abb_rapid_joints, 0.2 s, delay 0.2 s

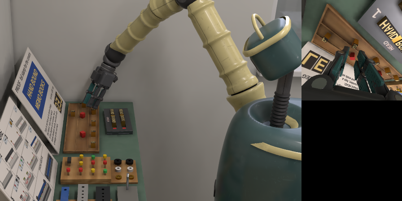R joints 148 15 -26 101 44 -44 74, 748 -490 67, 35 32 -88, -68 73 -1, 24. Torso joints 443. Base. Camera 214 1326 997, 14 -89 -43, -98 -18 5
MoveAbsJ [147.6,15.1,-26.3,101.0,44.5,-43.7,74.3], vmax, fine, tool0;
g_MoveTo 24.2;
Set_torso [442.9];
Set_base [0.0,0.0,0.0];

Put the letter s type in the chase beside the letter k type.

MoveAbsJ [143.6,19.9,-21.6,90.1,26.6,-63.0,52.1], vmax, fine, tool0;
Set_torso [443.8];
